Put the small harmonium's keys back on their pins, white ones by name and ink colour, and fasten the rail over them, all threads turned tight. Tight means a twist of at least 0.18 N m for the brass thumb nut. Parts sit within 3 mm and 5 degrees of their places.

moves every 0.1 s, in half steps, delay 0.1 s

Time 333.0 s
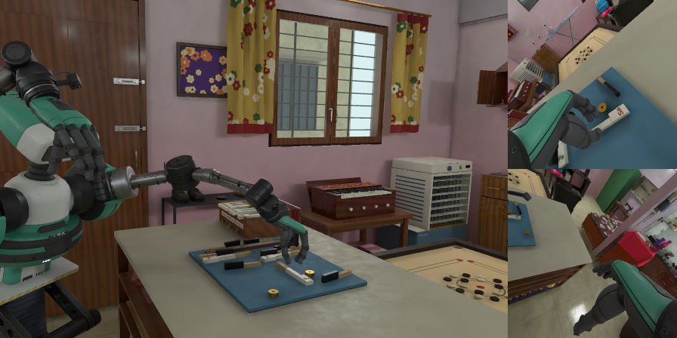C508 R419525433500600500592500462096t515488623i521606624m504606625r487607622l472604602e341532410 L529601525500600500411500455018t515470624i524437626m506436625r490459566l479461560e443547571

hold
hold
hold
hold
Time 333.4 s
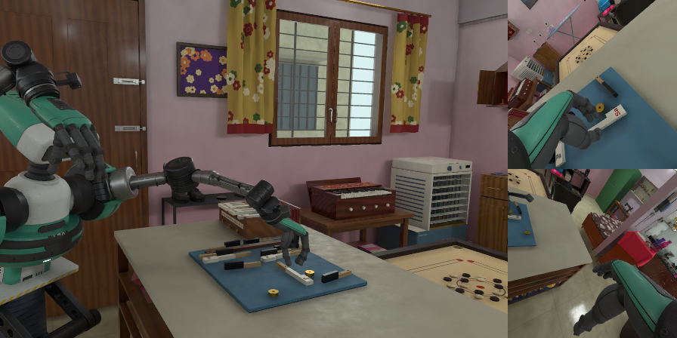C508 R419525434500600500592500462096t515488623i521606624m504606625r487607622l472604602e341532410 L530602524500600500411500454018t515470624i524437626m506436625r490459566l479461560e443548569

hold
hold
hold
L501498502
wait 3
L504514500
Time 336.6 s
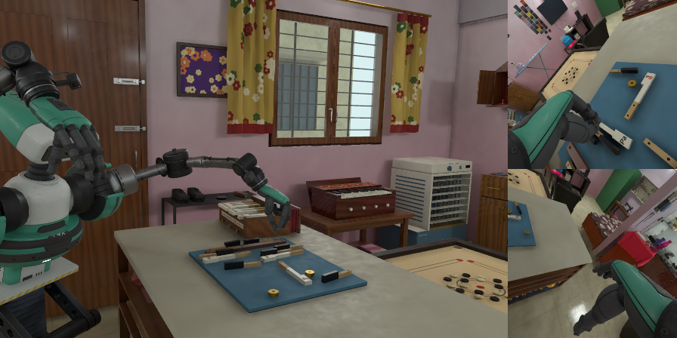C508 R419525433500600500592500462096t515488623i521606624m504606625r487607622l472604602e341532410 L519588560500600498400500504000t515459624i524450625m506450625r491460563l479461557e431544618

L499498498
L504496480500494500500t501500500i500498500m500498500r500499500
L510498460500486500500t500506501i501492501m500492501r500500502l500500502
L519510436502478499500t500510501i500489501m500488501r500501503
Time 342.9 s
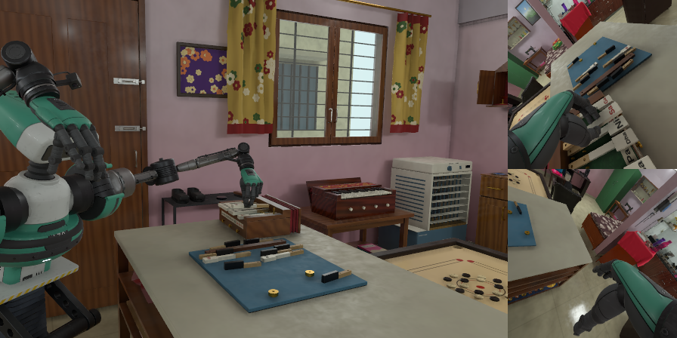C508 R419525433500600500592500462096t515488623i521606624m504606625r487607622l472604602e341532410 L494586639494600498459500591009t515466624i524440625m507441626r490458559l478460554e414556638

hold
hold
L499500498
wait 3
L503502501497502499500
L505506502
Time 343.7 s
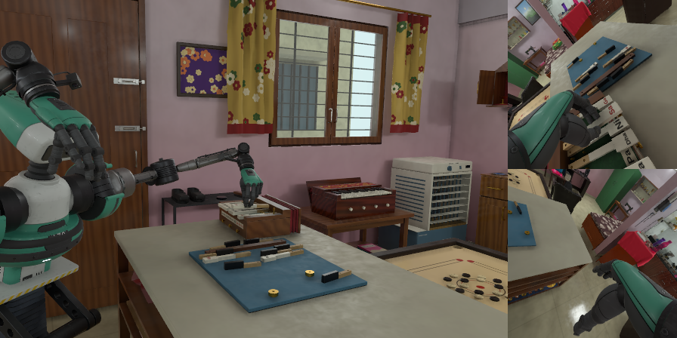C508 R419525434500600500592500462096t515488623i521606624m504606625r487607622l472604602e341532410 L494586639494600498459500591009t515466624i524440625m507441626r490458559l478460554e414556638

L505506502497502499500
L505504502499502498500
L502504499499502498500
L502504499
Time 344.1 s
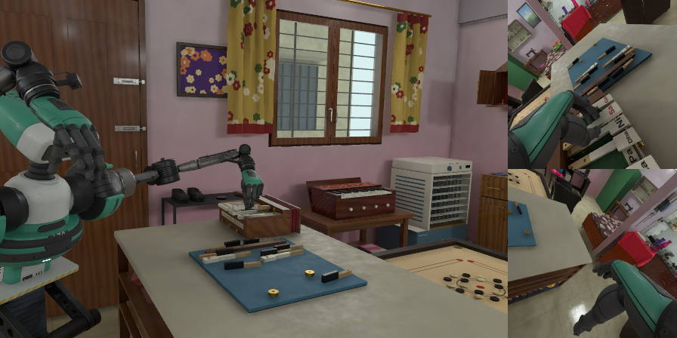C508 R419525434500600500592500462096t515488623i521606624m504606625r487607622l472604602e341532410 L495587639495600496461502592009t515466624i524440625m507441626r490458559l478460554e416555637

L500504500
L502504499
L502506499500498500500
L502506499500496500500
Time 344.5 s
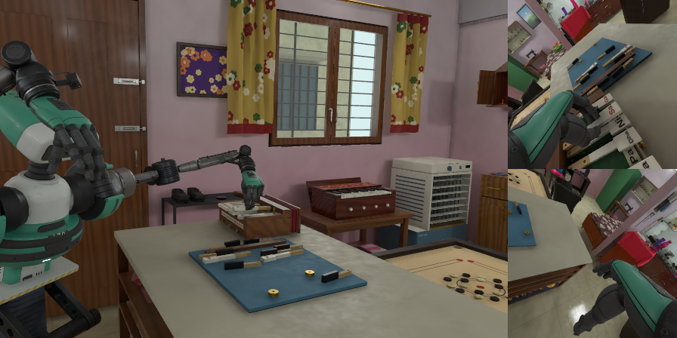C508 R419525433500600500592500462096t515488623i521606624m504606625r487607622l472604602e341532410 L495588639495600496461502592009t515466624i524440625m507441626r490458559l478460554e416556637

L499506498500496500500
L499506498500496500500
L499506498
L500504500
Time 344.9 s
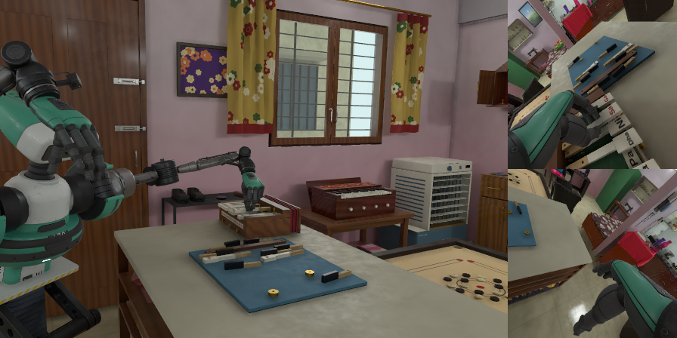C508 R419525434500600500592500462096t515488623i521606624m504606625r487607622l472604602e341532410 L495590638495600496458502591009t515466624i524440625m507441626r490458559l478460554e414557638

L500502500
hold
hold
hold
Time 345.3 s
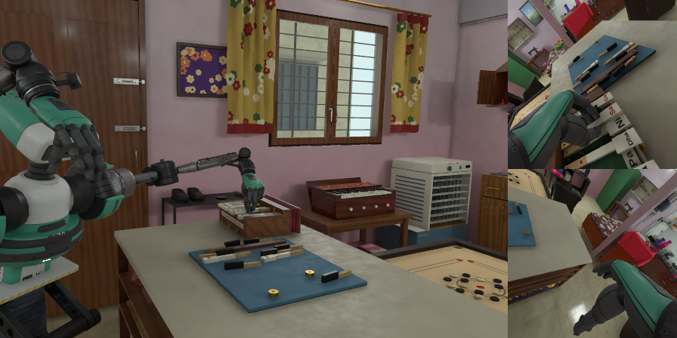C508 R419525433500600500592500462096t515488623i521606624m504606625r487607622l472604602e341532410 L495591638495600496458502591009t515466624i524440625m507441626r490458559l478460554e414557638

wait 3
L500500500497500504500
L501500502494500507500t501496499
L501500502493500508500t500499500i500501500m500501500
L501500502494500507500t500501500i500499500m500499500
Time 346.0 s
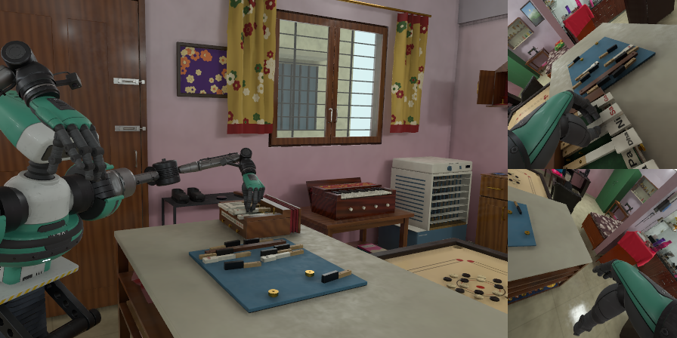C508 R419525434500600500592500462096t515488623i521606624m504606625r487607622l472604602e341532410 L495591639492599493458503591010t515466624i524441625m507441626r490458559l478460554e416556636

L499500503t500501500i500498500m500498500
L499500503499500503500t500502500i500498500m500498500
Lt500503500i500497500m500498500
Lt500504500m500497500
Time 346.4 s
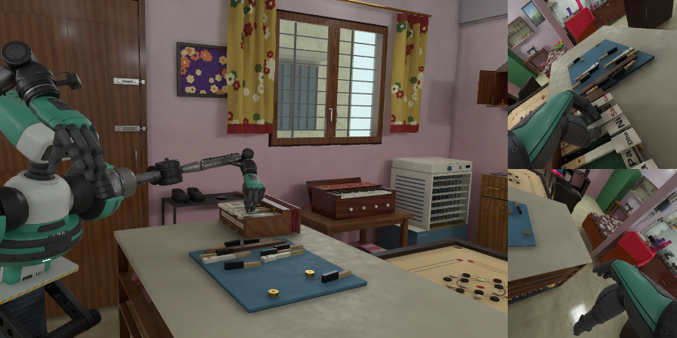C508 R419525433500600500592500462096t515488623i521606624m504606625r487607622l472604602e341532410 L495591639489599491458504591013t515467624i524438625m507439626r490458559l478460554e419555634

Lt500504500
L499496498
L496482491499502498500
L493466475t500499500r500500502l500500501
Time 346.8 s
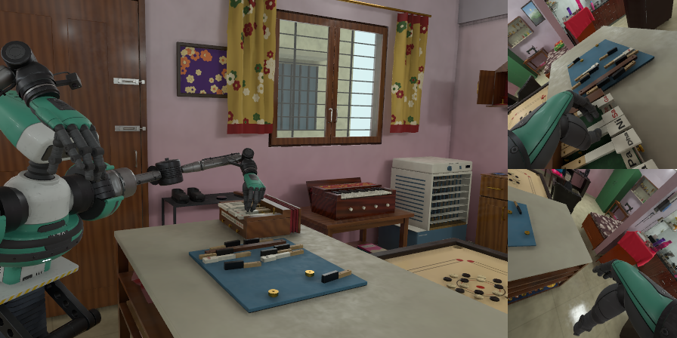C508 R419525433500600500592500462096t515488623i521606624m504606625r487607622l472604602e341532410 L495590639489599491458504591019t515471624i524436625m507436626r490458559l478460554e420555633

L488460446502504499500m500500499r500501504l501501503
L481460418504508498500r500501505l501502503
L477462394503510496500r500501503l501501503
L474464380501510497500r500500502l500500502
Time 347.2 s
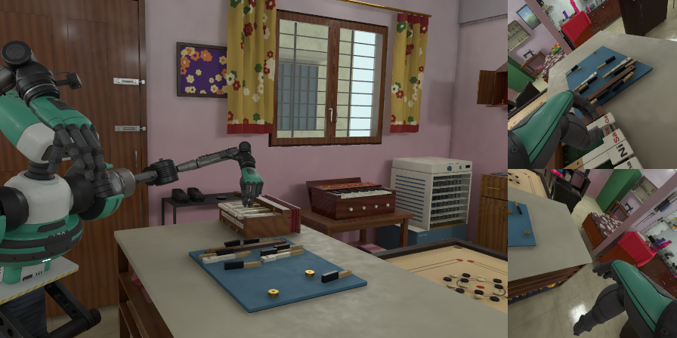C508 R419525434500600500592500462096t515488623i521606624m504606625r487607622l472604602e341532410 L492582626490599493462503593018t515470624i524436625m507436625r490460564l479461557e414556638

L472466374501510497500r500500502
L471468372501512497500l500500502
L471470372501512497500m499500500
L473472371500512496500
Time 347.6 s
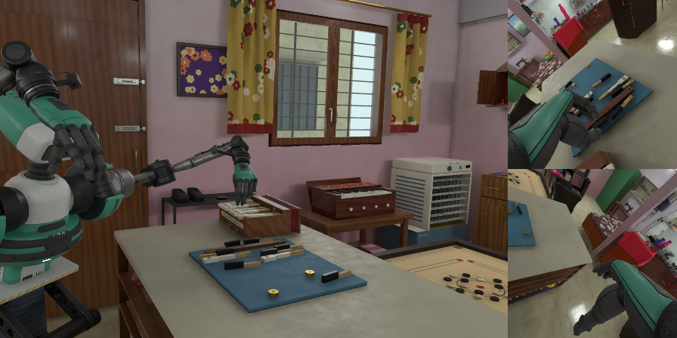C508 R419525434500600500592500462096t515488623i521606624m504606625r487607622l472604602e341532410 L486575596493600496471502596018t515470624i524436625m507436625r490460566l479461559e411557640

L473472371500510496500e517484485
L473474371501510497500e525476477
L473474371501512497500e530470470
L473478371501512497500e534474469
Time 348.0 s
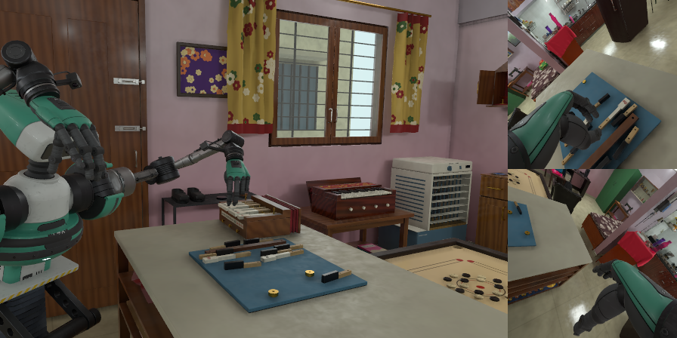C508 R419525434500600500592500462096t515488623i521606624m504606625r487607622l472604602e340532410 L481570572495600498478501597018t515470624i524436625m506436625r490460566l479461560e414554637

L473478371500510496500e539468460
L473480371500510496500
L472480374500512496500
L471484377500512496500
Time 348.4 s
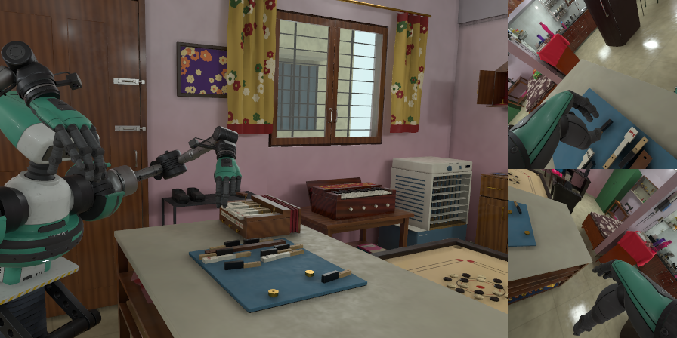C508 R419525433500600500592500462096t515488623i521606624m504606625r487607622l472604602e341532410 L476566545497600499486500599018t515470624i524436625m506436625r490460566l479461560e423547629

L474488388500510496500
L480494406499508498500e528472447
L486502433499506498500
L490506456
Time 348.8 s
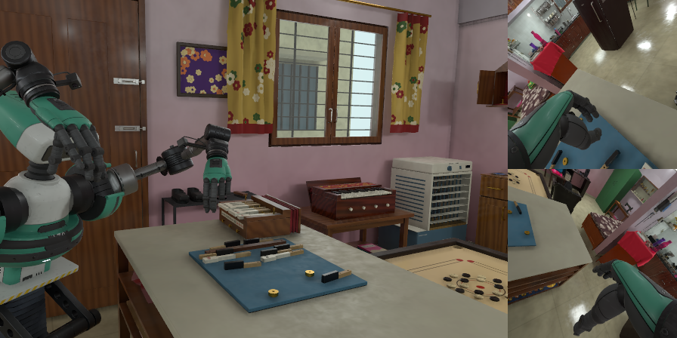C508 R419525433500600500592500462096t515488623i521606624m504606625r487607622l472604602e341532410 L471564523499600500493500600018t515470624i524436625m506436625r490460566l479461560e431541616

L495504480
L497500495
hold
hold
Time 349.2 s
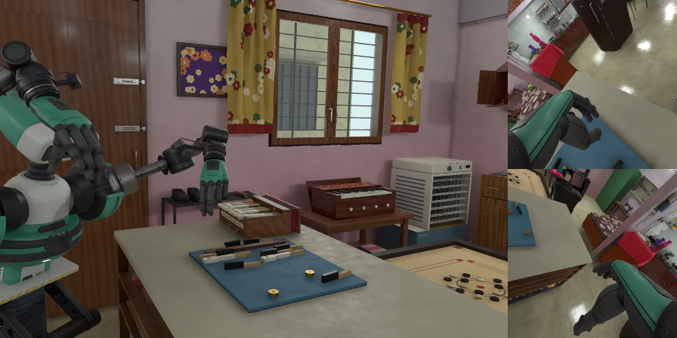C508 R419525433500600500592500462096t515488623i521606624m504606625r487607622l472604602e341532410 L470565519500600500494500600018t515470624i524436625m506436625r490460566l479461560e432540613

hold
L500500500
B501500504
B503499516
B506499534
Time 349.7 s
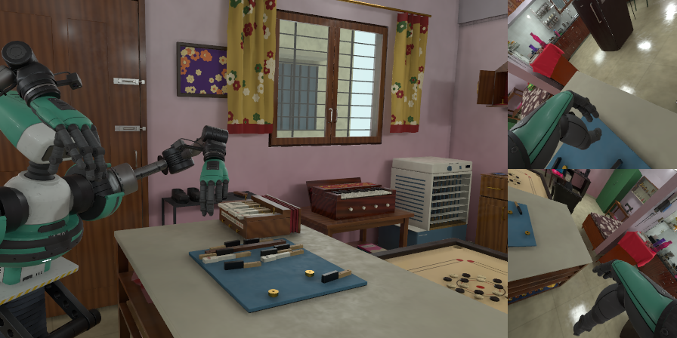C508 R420525434500600500593500462096t515488623i521606624m504606625r487607622l472604602e341532410 L470564520500600500493500600018t515470624i524436625m506436625r490460566l479461560e432540613

B509498550
B511498561
B512498567
B511498568
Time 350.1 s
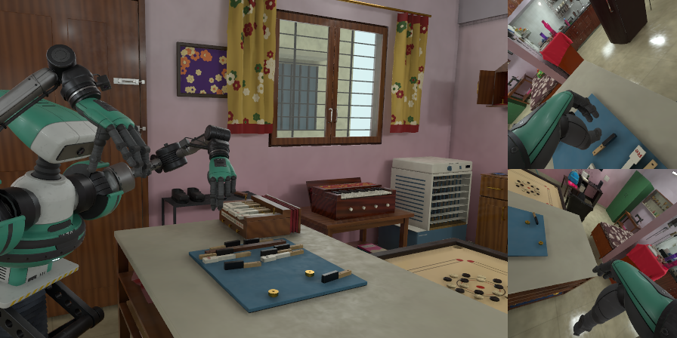C508 R438525446500600500597500477096t515488623i521606624m504606625r487607622l472604602e360532410 L474565539500600500478500598018t515470624i524436625m506436625r490460566l479461560e424540624

B510498563
B509499553
B507499538
B504499520
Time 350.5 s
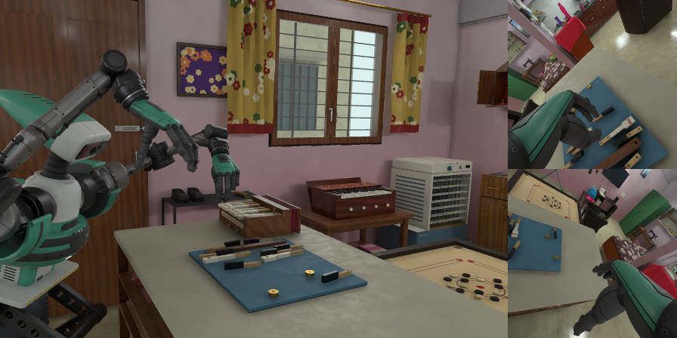C508 R455525464500600500600500494096t515488623i521606624m504606625r487607622l472604602e387532415 L475565562500600500462500592018t515470624i524436625m506436625r490460566l479461560e410540637

hold
hold
hold
hold
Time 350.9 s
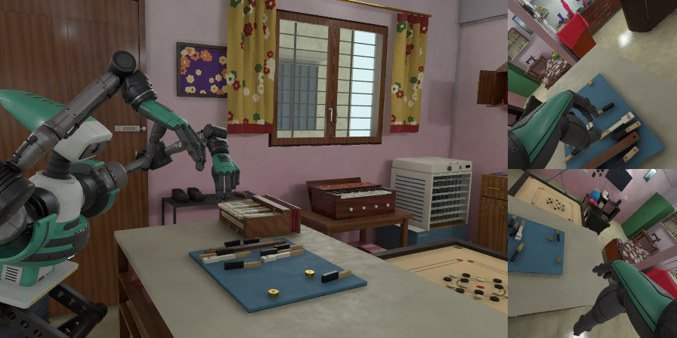C508 R457525466500600500600500496096t515488623i521606624m504606625r487607622l472604602e392532417 L475564564500600500460500592018t515470624i524436625m506436625r490460566l479461560e407540639

hold
hold
hold
L497502499
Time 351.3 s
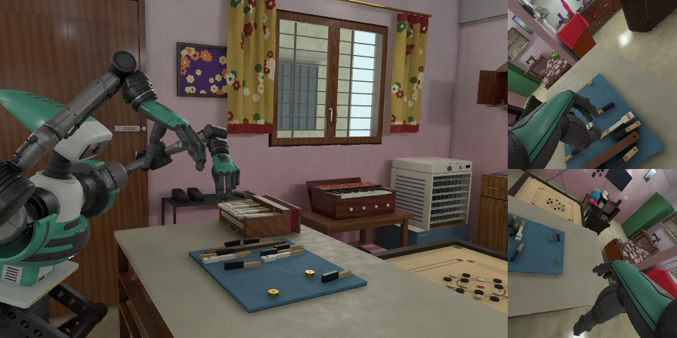C508 R457525466500600500600500496096t515488623i521606624m504606625r487607622l472604602e392532417 L475565564500600500460500592018t515470624i524436625m506436625r490460566l479461560e407540639

L500516500
L500536500
L500558500
L499574498
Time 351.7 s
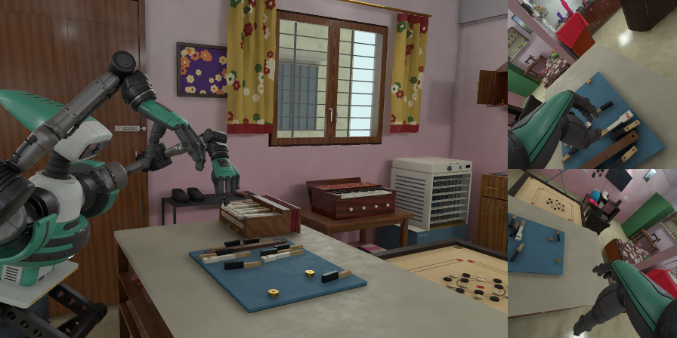C508 R457525466500600500600500496096t515488623i521606624m504606625r487607622l472604602e391532417 L475572564500600500460500592018t515470624i524436625m506436625r490460566l479461560e407543641

L499590498500498500500e493528514
L498596496e494524511
L498588496
L499574498
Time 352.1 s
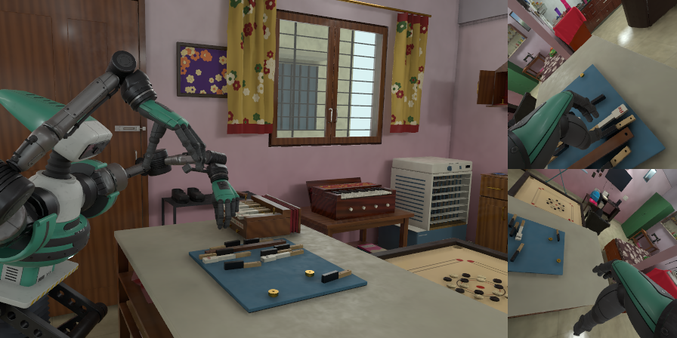C508 R457525466500600500600500496096t515488623i521606624m504606625r487607622l472604602e391532417 L474589563500600500459500591018t515470624i524436625m506436625r490460566l479461560e406547642

L500556500
L500538500
L500518500
hold
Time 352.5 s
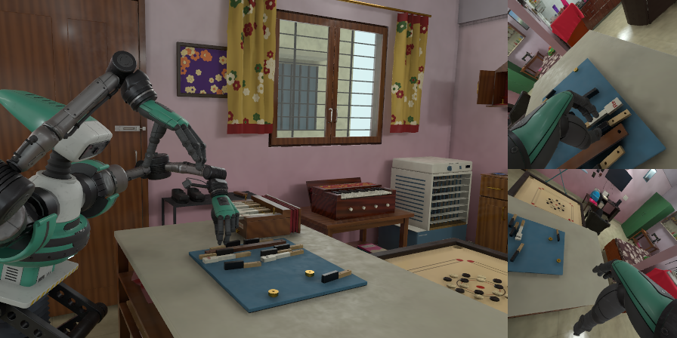C508 R457525466500600500600500496096t515488623i521606624m504606625r487607622l472604602e391532417 L474600563500600500459500591018t515470624i524436625m506436625r490460566l479461560e406551643

hold
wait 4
L499512498
L499526498
L497532499500502500500
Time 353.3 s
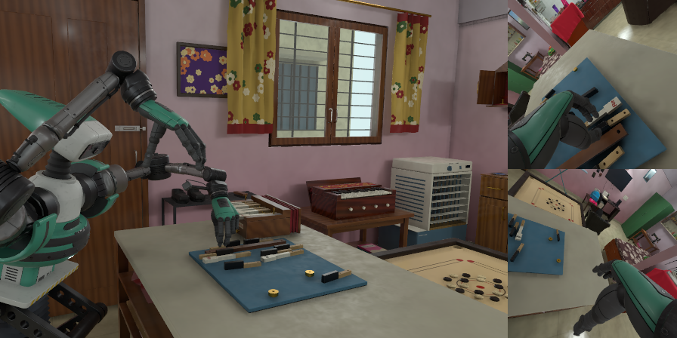C508 R457525466500600500600500496096t515488623i521606624m504606625r487607622l472604602e391532417 L474601563500600500459500591018t515470624i524436625m506436625r490460566l479461560e406552643

L498528501t500498500i500503500m500502500
L500516500t500496500i500505500m500505500
L500506500t500496500i500505500
Lt500496500i500506500m500505500
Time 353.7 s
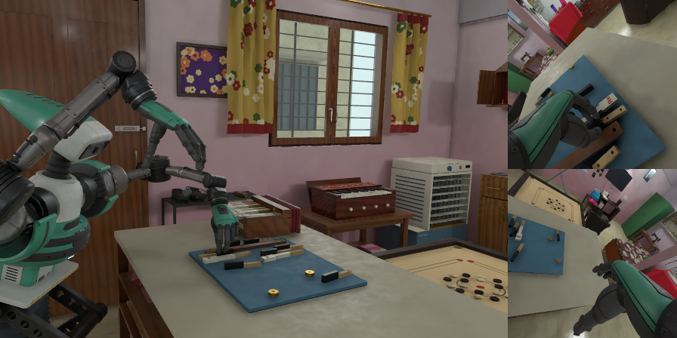C508 R457525466500600500600500496096t515488623i521606624m504606625r487607622l472604602e391532417 L474606563500600500460500592012t515467624i524440626m506440625r490460566l479461560e407554643

Lt500496500i500506500m500505500
Lt499500500i499502500m501500500
Lt500495499i499502499m500501499r500500499l500500499
Lt501493497i499502498r500500497l500500497
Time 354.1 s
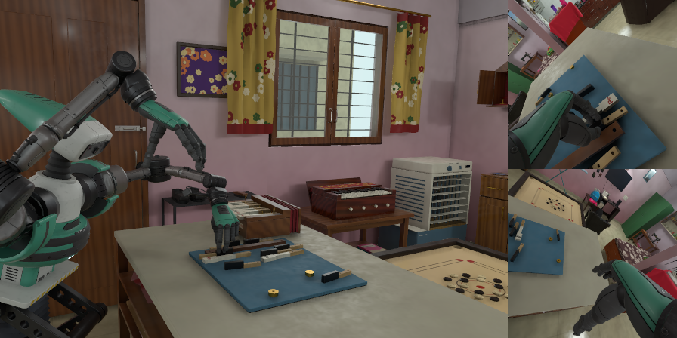C508 R457525466500600500600500496096t515488623i521606624m504606625r487607622l472604602e391532417 L474606563500600500460500592009t515467625i524443626m506442626r490460566l479461560e407554643

L498498501t501492498i499504499m500504499
L499480503500498500500i499505499r500500497l501500497e495488503
L500458509500492500500r500500497l501499498e489482505
L502440528499476498500l500499498e476480514
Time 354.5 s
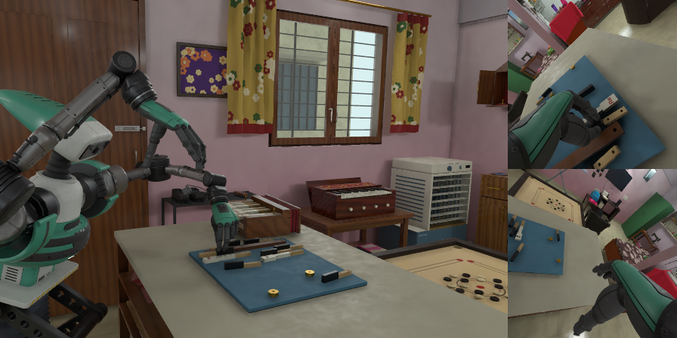C508 R457525466500600500600500496096t515488623i521606624m504606625r487607622l472604602e392532417 L474604563500600500459500591008t515466625i524443626m507443626r490460562l479461556e406553644

L503434549501458497500
L505438571502438499500r499499498l500499499
L505448586500426500500
L507458594500420500500
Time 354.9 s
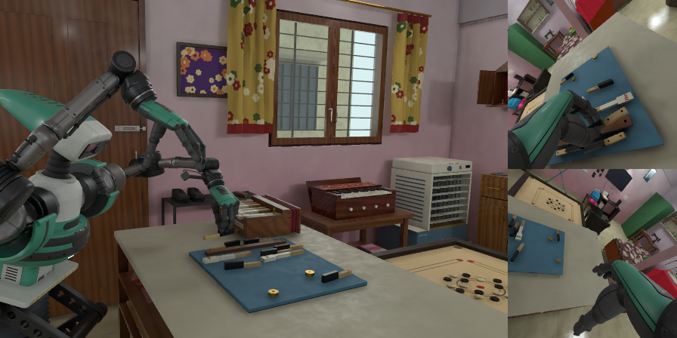C508 R457525466500600500600500496096t515488623i521606624m504606625r487607622l472604602e391532417 L475590577501600500425500566008t515466625i524443626m507443626r490459560l479459554e396550650

L508466596500418500500
L509472595502418499500
L509476595502418499500
L509480593503418501500e486496504
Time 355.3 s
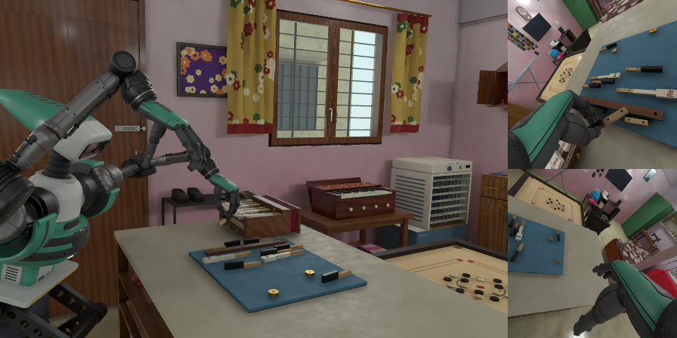C508 R457525466500600500600500496096t515488623i521606624m504606625r487607622l472604602e391532417 L477584595501600501402500520008t515466625i524443626m507443626r490459559l479459554e389551653

L509482593503418501500e496490500
L509486595503418501500e503486496
L508488596503416501500
L508490596501416502500
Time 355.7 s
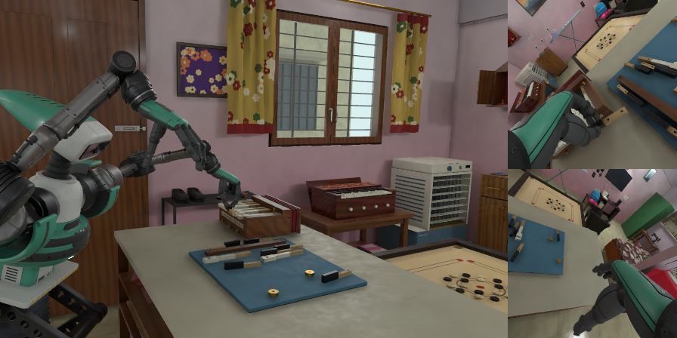C508 R457525466500600500600500496096t515488623i521606624m504606625r487607622l472604602e392532417 L479581615500600501408500462008t515466625i524443626m507443626r490459559l479459554e387550653

L509494593501418502500
L509496593501418502500
L509496595504418503500
L509498595502418504500e539476475
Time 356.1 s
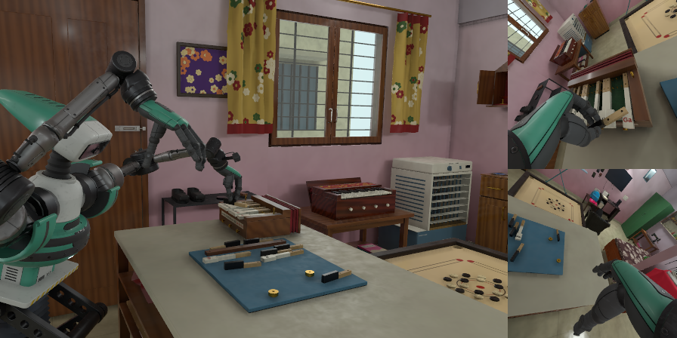C508 R457525466500600500600500496096t515488623i521606624m504606625r487607622l472604602e391532417 L480579635498600500446499416008t515466625i524443626m507443626r490459559l479459554e391548651

L509502593502418504500
L509502593501420502500
L507506590501422502500
L506508579501430502500
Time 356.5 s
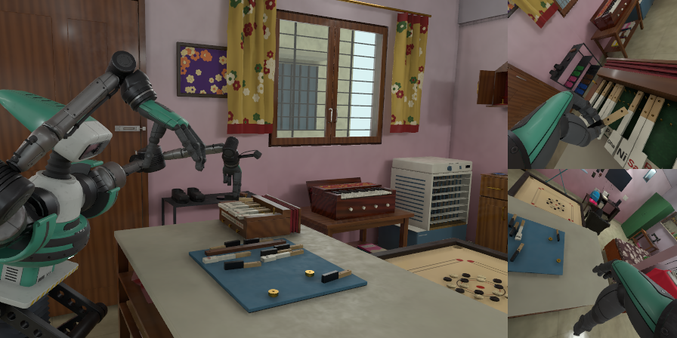C508 R457525466500600500600500496096t515488623i521606624m504606625r487607622l472604602e391532417 L482580655497600499502499400008t515466625i524443626m507443626r490459559l479459554e400544646

L507510565501442502500
L505510548501458502500t502493498i500503499m499503498r500499499
L504508531500472500500
L501504515500486500500
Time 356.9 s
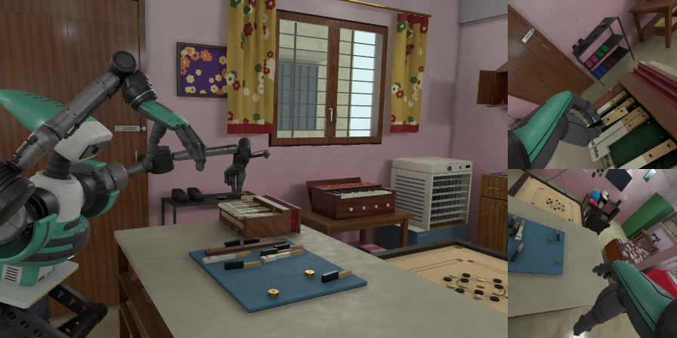C508 R457525466500600500600500496096t515488623i521606624m504606625r487607622l472604602e392532417 L483581668496600498539500408008t515466625i524443626m506443625r490458559l479459554e410544638

hold
hold
hold
hold
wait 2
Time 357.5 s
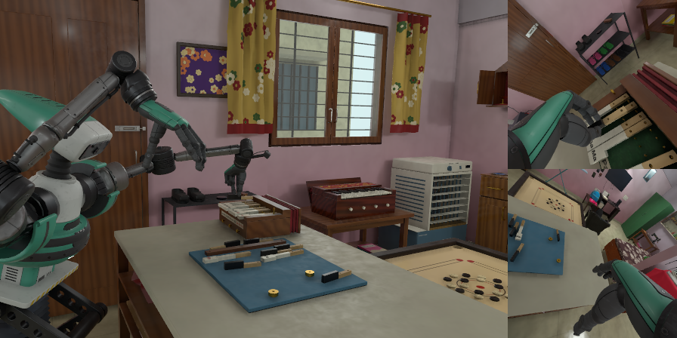C508 R457525466500600500600500496096t515488623i521606624m504606625r487607622l472604602e392532417 L483582669496600498543500409008t516466625i525443626m506443625r490458559l479459554e412544637

L504504500
L512510503503502501500
L520514504
L520516506503502501500
L517514503502502499500
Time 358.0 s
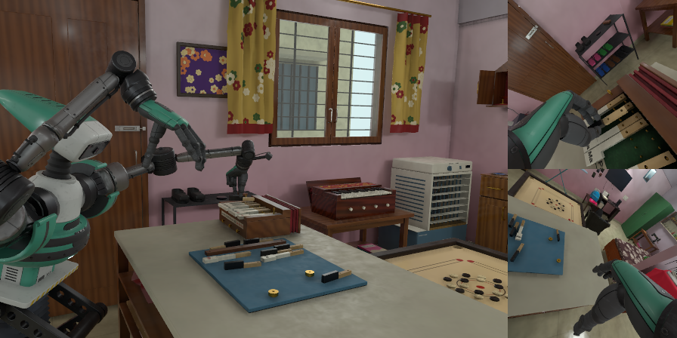C508 R457525466500600500600500496096t515488623i521606624m504606625r487607622l472604602e392532417 L486584670495600499542501409008t516466625i525443626m506443625r490458559l479459554e415545633

L512510503
L505506502
L500504500t501493498m500502500
L498506501
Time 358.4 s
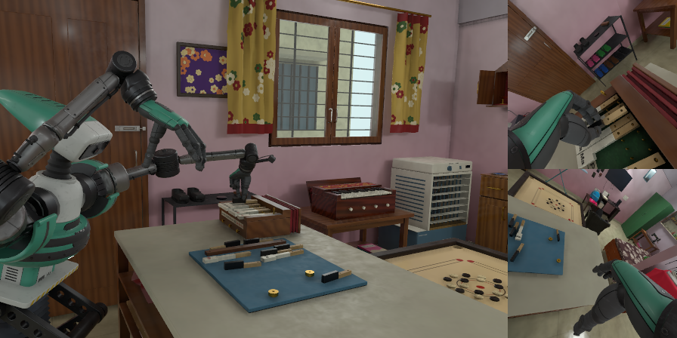C508 R457525466500600500600500496096t515488623i521606624m504606625r487607622l472604602e392532417 L488586670496600500541501409008t516466625i525443626m506443625r490458559l479459554e417546632

L499506503
L499506503
L498506501
L499506498
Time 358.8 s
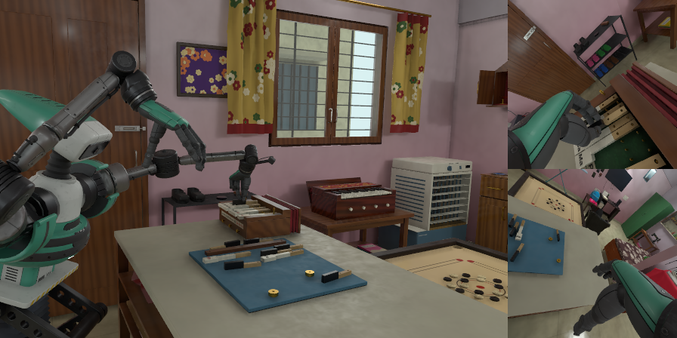C508 R457525466500600500600500496096t515488623i521606624m504606625r487607622l472604602e392532417 L488588670496600500541501409008t516466625i525443626m506442626r490458559l479459554e417547633

L501506497
L502506499
L500506500
hold
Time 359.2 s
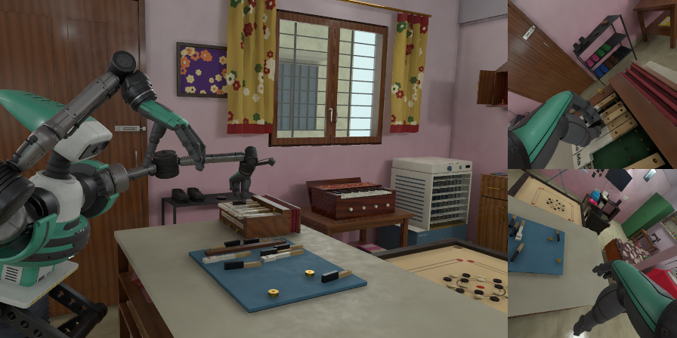C508 R457525466500600500600500496096t515488623i521606624m504606625r487607622l472604602e392532417 L488589670496600500541501409008t516466625i525443626m506442626r490458559l479459554e417547633

hold
hold
hold
hold
hold
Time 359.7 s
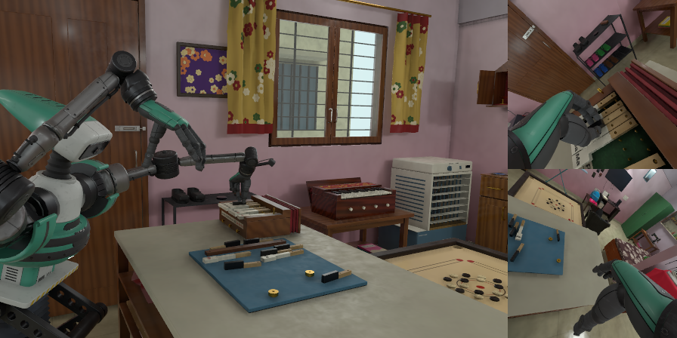C508 R457525466500600500600500496096t515488623i521606624m504606625r487607622l472604602e392532417 L488590670496600500541501409008t516466625i525443626m506442626r490458559l479459554e416548633

hold
L498500501e496492500
L498500501498500496500t500495499i499503499
L497500499t500498500i500501500m500501500
L496502500498500496500t500501500i500499500m500499500
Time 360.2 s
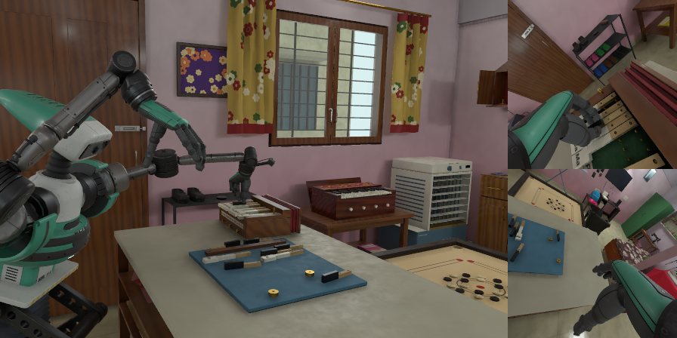C508 R457525466500600500600500496096t515488623i521606624m504606625r487607622l472604602e391532417 L488590670497600499541500409008t515466625i524443626m506443626r490458559l479459554e416546633

L498500501t500501500i500498500m500498500
Lt500502500i500498500m500498500
L500498500t500502500i500497500m500497500
L499494498t500504500i500494500m500495500r500500502l500500502
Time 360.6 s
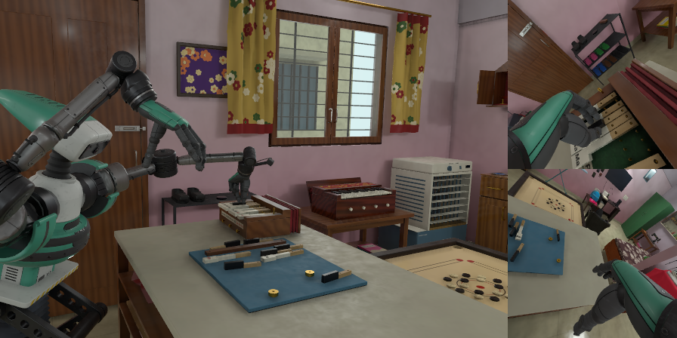C508 R457525466500600500600500496096t515488623i521606624m504606625r487607622l472604602e391532417 L488590670498600499541499409012t515468625i525441626m506440626r490458559l479459554e415547635

L499480494500506500500t500502499i499496499m500496499r500502503
L499466485500516500500r500502504l500500503
L495464467500534500500t500499500r500502503
L494472445500552500500r500500502l500500502
